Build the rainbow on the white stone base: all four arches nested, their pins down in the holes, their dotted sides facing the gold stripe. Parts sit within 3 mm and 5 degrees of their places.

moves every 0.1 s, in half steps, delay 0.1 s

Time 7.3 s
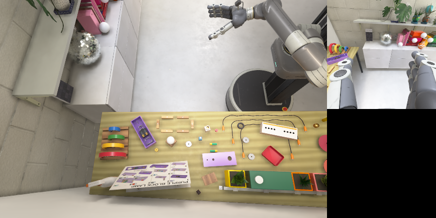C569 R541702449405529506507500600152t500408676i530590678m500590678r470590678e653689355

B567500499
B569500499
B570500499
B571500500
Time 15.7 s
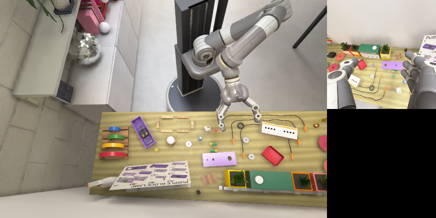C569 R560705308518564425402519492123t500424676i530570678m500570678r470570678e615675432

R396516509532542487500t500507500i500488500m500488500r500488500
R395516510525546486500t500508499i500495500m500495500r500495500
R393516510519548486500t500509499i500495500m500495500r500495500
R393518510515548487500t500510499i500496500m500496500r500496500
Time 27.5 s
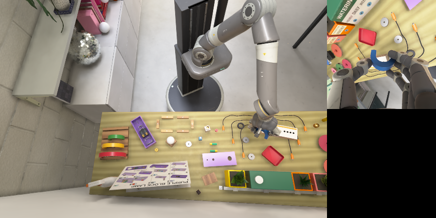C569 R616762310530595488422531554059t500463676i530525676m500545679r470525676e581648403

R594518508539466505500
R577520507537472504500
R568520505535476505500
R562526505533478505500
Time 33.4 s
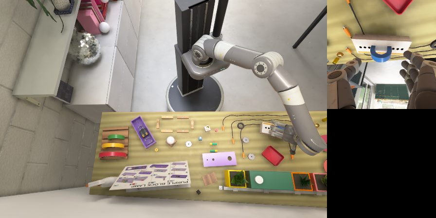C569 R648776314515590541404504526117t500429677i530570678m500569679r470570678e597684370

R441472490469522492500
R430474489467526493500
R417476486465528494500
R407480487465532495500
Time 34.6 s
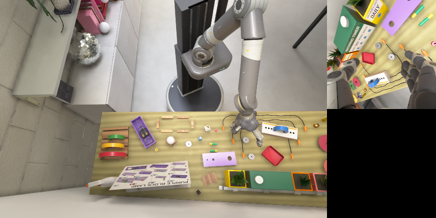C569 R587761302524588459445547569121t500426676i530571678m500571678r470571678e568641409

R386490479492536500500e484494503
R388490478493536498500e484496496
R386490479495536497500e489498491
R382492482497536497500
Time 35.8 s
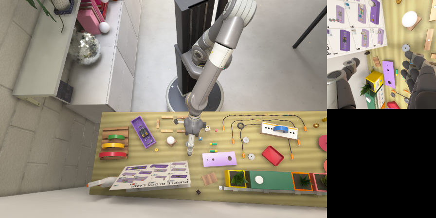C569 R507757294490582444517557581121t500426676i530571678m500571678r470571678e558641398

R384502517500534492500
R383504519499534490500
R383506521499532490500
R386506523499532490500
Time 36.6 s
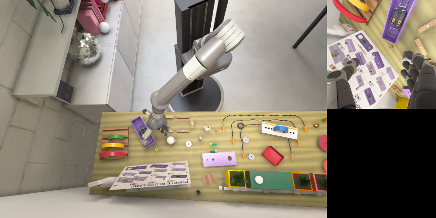C569 R455759303477585453563550559121t500426676i530571678m500571678r470571678e545649376

R382506526496532480500
R382506526496530478500
R384506525493528477500
R386508524493528475500e398548471
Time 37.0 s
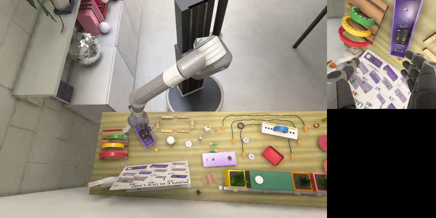C569 R428760309480588457583539540121t500426676i530571678m500571678r470571678e527657366

R390510523492526473500e394554479
R392514521492524471500e385560490
R388520522489526470500e379580491
R394532516489524470500e375590501
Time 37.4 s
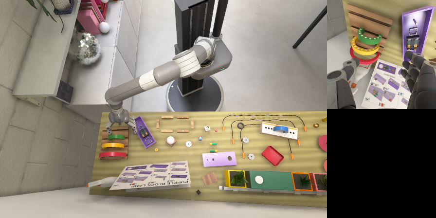C569 R404763314490589456596521520121t500426676i530571678m500571678r470571678e503669362

R414550504490518472500
R441556496490512480500
R473546491493506492500
R495528489
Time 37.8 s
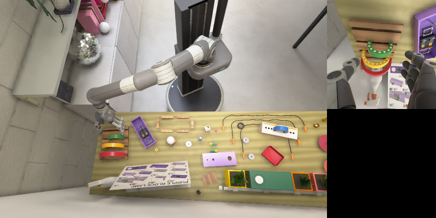C569 R384773316502587451600500505121t500426676i530571678m500571678r470571678e478687365

R502512493
hold
hold
hold
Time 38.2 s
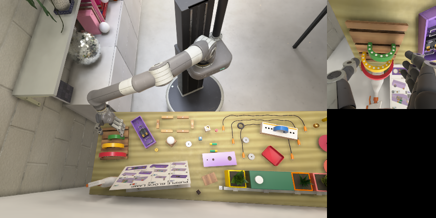C569 R384777314502586450600500504121t500426676i530571678m500571678r470571678e476690364

R501508496
R500518494
R501536487
R502548485
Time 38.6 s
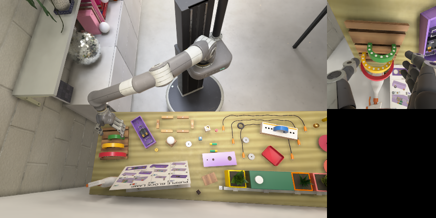C569 R384779313502586450600500504121t500426676i530571678m500571678r470571678e476691364

R502548485
R500542485
R501530489
R500520494
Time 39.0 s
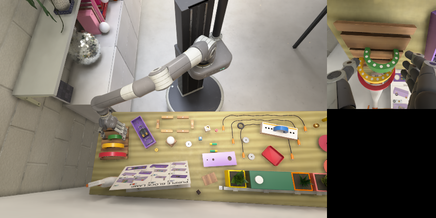C569 R384789310502587450600500505121t500426676i530571678m500571678r470571678e474697362

R501508498
hold
hold
hold
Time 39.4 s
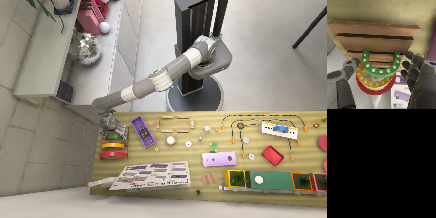C569 R384792309502586450600500504121t500426676i530571678m500571678r470571678e474699361

Rt500506500i500496500m500497500r500496500
Rt500514500i500488500m500489500r500488500
Rt500513500m500489500
Ri500488500m500489500r500488500
Ri500489500m500489500r500489500
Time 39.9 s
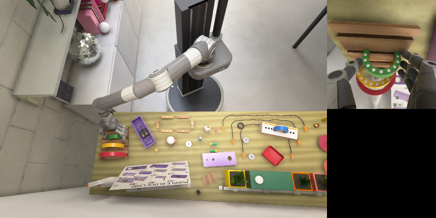C569 R384792309502586450600500504102t500437676i530561678m500562678r470561678e474699361

Rt500498500i500498500m500498500r500498500
Rt500512500i500495500m500492500r500495500
Rt500527499i500490500m500486500r500490500
Rt500531498i500487500m500484500r500487500
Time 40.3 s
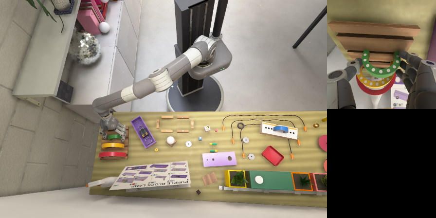C569 R384792309502586450600500504099t500438676i530554678m500560678r470554678e474699361

R500500500t500531496i500482498m500473498r500482498
Rt500531495i500485498m500465498r500485498
Rt500527495i500488498m500464498r500488498
Rt500523496i500495499m500466498r500495499
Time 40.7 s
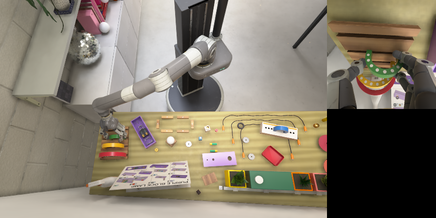C569 R384792309502586450600500504096t500447676i530536677m500567678r470536677e474699361

R500498500t500516497i500502500m500469499r500501500
R500488500t500510499i500507501m500472500r500506501
R500472500t500504499i500509501m500476500r500510501
R504452499t500503500i500508501m500477500r500510501
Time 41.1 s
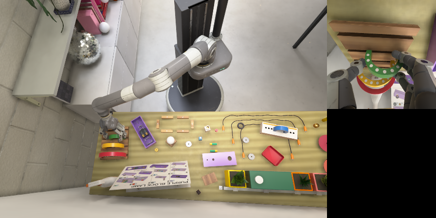C569 R384790309502587450600500504097t500446676i530537677m500566678r470537677e474698361

R510436499501502502500t500503500i500506501m500479500r500505501
R529422498504504507500t500504500m500482500
R551414496508504512500t500509500i500501500m500480500r500498500
R571426494507506517500t500517499i500496499m500478499r500495499e606410486
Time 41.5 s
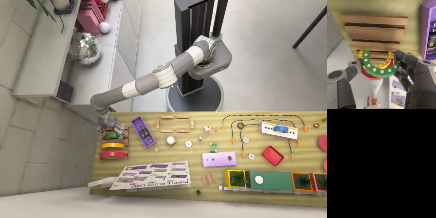C569 R388775309498587451600504502098t500440676i530543678m500561678r470544678e481689361

R586446494507508519500t500525498i500492499m500475499r500491499e617410495
R596462495507508519500r500493499e624426497
R600470494505506517500t500522499i500496500m500476499r500496500
R602476493504506513500t500515499i500502500m500477499r500502500
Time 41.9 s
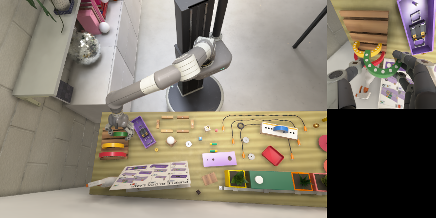C569 R407764308483588456598518497097t500443675i530537677m500563678r470537677e506670359

R607480494501506510500t500510500i500505501m500478500r500505501
R610482493498504509500t500506500i500506501m500480500r500506501
R613484494498504507500t500505501i500505501m500481500r500505501
R614486492497504503500t500504500i500504500m500482500r500504500
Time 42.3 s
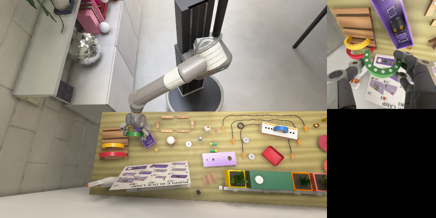C569 R431759306474586456596526493098t500442676i530541678m500563678r470541678e531659364

R616486491496502499500t500508500i500502500m500480500r500501500e587468548
R617486493495502497500t500514499i500498499m500479499r500498499
R617488493494500495500t500522499i500494499m500477499r500494499
R615488494493500492500t500526498i500492499m500475498r500492499
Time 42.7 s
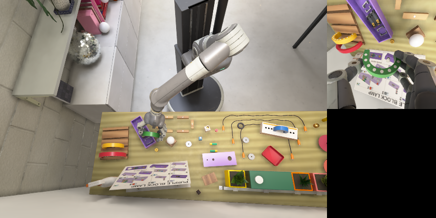C569 R457756305473584453596526490097t500440676i530542677m500561678r470542678e551651375

R613488494495500489500t500524499i500495500r500495500
R613488494495500489500t500519499i500499500m500476499r500499500
R615488494495498489500t500512500i500503501m500478500r500503501
R617488495496498487500t500508500i500505501m500479500r500505501
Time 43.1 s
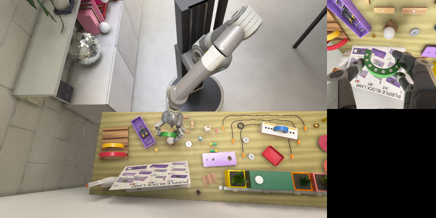C569 R483753304479583448598518489097t500443676i530537677m500564678r470537677e563646390

R618490497496498485500t500506500i500506501m500480500r500506501
R618492497496498485500t500505500i500505500m500481500r500505500
R617494502497498484500
R619494501499498482500t500511500i500499500m500479500r500500499
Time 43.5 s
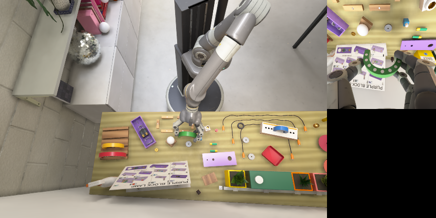C569 R509751303488583445599507489098t500441676i530543678m500562678r470543678e572644404

R620496503499498482500t500518499i500496499m500477499r500496499
R618498505499496484500t500525498i500492499m500474499r500492499
R617500510501496483500t500524498
R616500512503498482500t500522498i500497500m500476499r500497500
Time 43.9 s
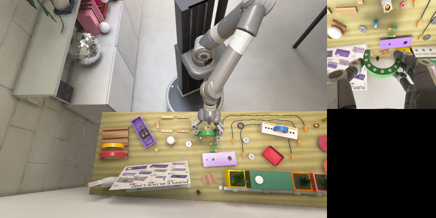C569 R537751304500583445599494491097t500442676i530539677m500562678r470539677e580645415

R616502512503498482500t500516499i500501500m500477499r500501500
R618502512504498484500t500511500i500504501m500479500r500504501
R618504514504498486500t500507500i500505501m500480500r500506501
R618504514506498486500t500506500i500506501m500481500r500506501
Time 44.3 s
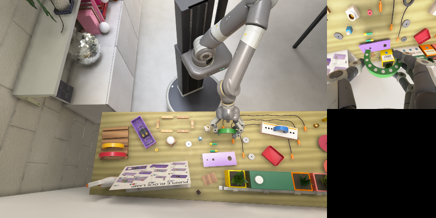C569 R563751307510584447598483491097t500443676i530539677m500563678r470539677e587648425

R618502514507498488500t500505500m500482500
R617504514507500490500t500508500i500502500m500480499r500501500
R618504514507500494500t500514500i500498500m500479499r500498500
R618504514507500496500t500521499i500494499m500476499r500494499
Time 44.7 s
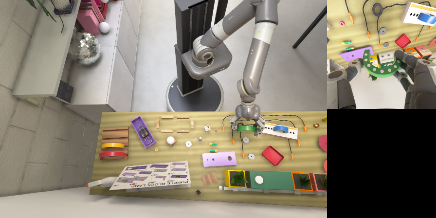C569 R590752311517586452596475489098t500440676i530543678m500561678r470543678e593652432

R619504516506502500500t500522499
R621506515506504505500t500521499m500477499
R621508515504504507500t500517499i500499500m500478499r500499500
R621510515503506512500t500513499i500502500m500479499r500502500
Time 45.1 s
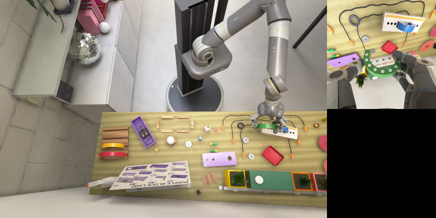C569 R617753314513588455597478486097t500442676i530538677m500562678r470538677e604662439

R619516516499508517500t500509500i500504501m500480500r500504501
R619524516496508522500t500507500i500505501m500482500r500505501
R601540512494508523500t500506500i500505501r500505501
R577558509492508521500t500508500i500502500m500480500r500502500
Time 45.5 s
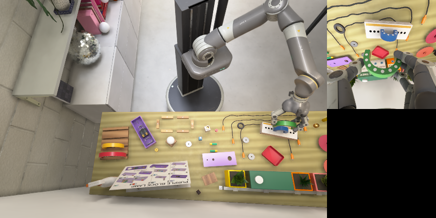C569 R643758318497589454598493480098t500441676i530542678m500562678r470542678e618680444

R545556506493504512500t500513499i500499499m500479499r500499499
R518542503t500519499i500495499m500477499r500495499
R499520498t500522498i500494499m500476498r500495499
R498506499t500520499i500496500m500476499
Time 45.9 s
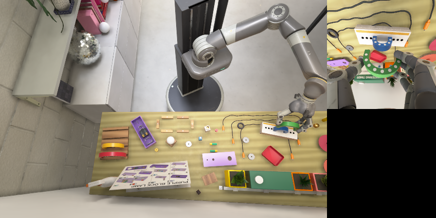C569 R652769318488586451597501477097t500441676i530540677m500561678r470540677e625695444

Rt500518499i500499500m500478499r500499500
Rt500512500i500503501m500479500r500502501
Rt500509500i500504501m500481500r500504501
Rt500507501i500505501m500482500r500505501
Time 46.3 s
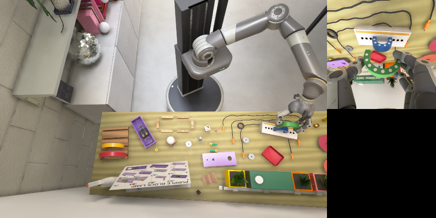C569 R652769318489586451597500478097t500442676i530539678m500563678r470539678e625695444

R498502501t500505500i500505500m500483500r500504500
R498508501t500506500i500503500m500482500
R496516501501502502500t500511500i500500499m500480500r500499500
R496530499499502502500t500518499i500495499m500478499r500496499
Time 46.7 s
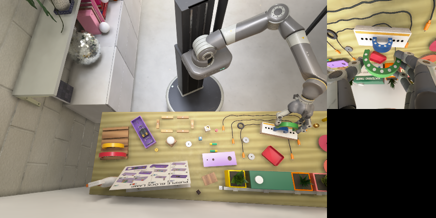C569 R651771319489586451597500477098t500440676i530544678m500561678r470543678e625696444

R496540499t500525498i500492499m500476498r500492499
R498544501r500494499
R500540500t500521499i500497500m500477499r500497500
R500530500t500515499i500502500m500477499r500502500
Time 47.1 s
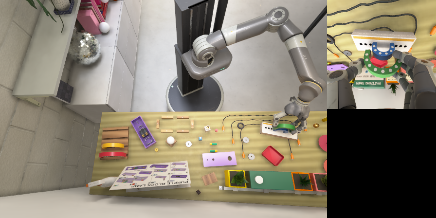C569 R651780319487586451597501477097t500443676i530537677m500563678r470537677e627700444

R500516500t500509500i500505501m500479500r500504501
R498506501t500507500i500506501m500480500r500505501
Rt500505500i500505501m500481500r500505501
Rt500505500i500504500m500482500r500504500
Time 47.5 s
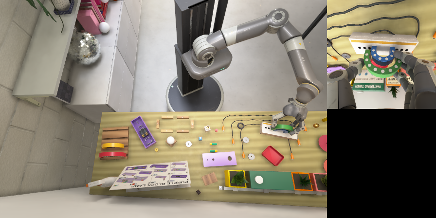C569 R651783318488586451597501477097t500442676i530541678m500563678r470541678e628703444

Rt500508500i500501500m500481500r500502500
Rt500513500i500498500m500480500r500499500
R500500500t500519499i500495499m500477499r500495499
R502502499t500522499i500493499m500475499r500493499
R502506499i500495499r500495499
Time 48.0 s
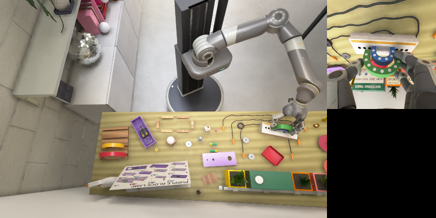C569 R651783318488586451597501477097t500441676i530542678m500561678r470542678e628703444

R502508499t500518499i500499500m500478499r500499500
R501510502t500513499i500502500m500479499r500502500
R501514502t500509500i500504501m500480500r500504501
R500514500t500507500i500505501m500482500r500505501
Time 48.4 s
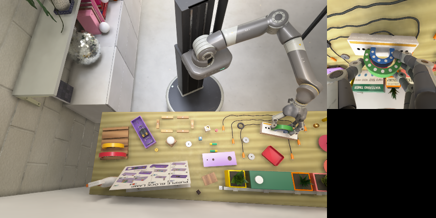C569 R651785318487586451597501477097t500442676i530538677m500562678r470538677e628704444

R499510498t500506500i500505501r500505501
R500506500t500507500i500503500r500503500
Rt500512500i500499500m500479500r500499500
Rt500518499i500496499m500477499r500496499
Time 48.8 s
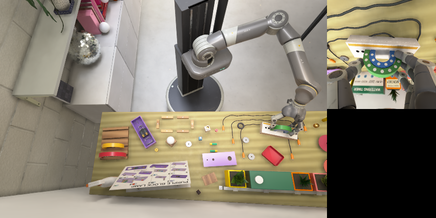C569 R651787318488586450597501477098t500441676i530543678m500561678r470543678e628705444

Rt500522499i500494499m500476499r500494499
Rt500518499
Rt500515500i500503501m500479500r500503501
Rt500501504i500524503m500492503r500524503
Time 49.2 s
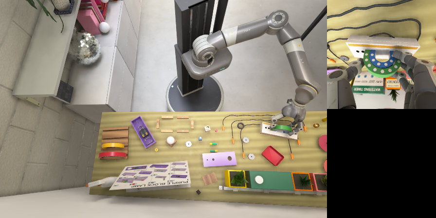C569 R651787318487586450597501477097t500442676i530538677m500562678r470538677e628705444

Rt500482505i500556498m500512504r500556498
Rt500470501i500573484m500520501r500573484
Rt500472498i500561478m500527498r500561478
Rt500480496i500529486r500531485
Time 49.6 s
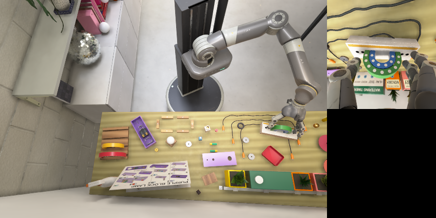C569 R651788318488586451597501477130t500423680i530599673m500576681r470599673e628705444

Ri500513491r500512491
Rt500494498i500508494r500507494
Rm500500499
R498490501t500501501i500503497m500496502r500504497
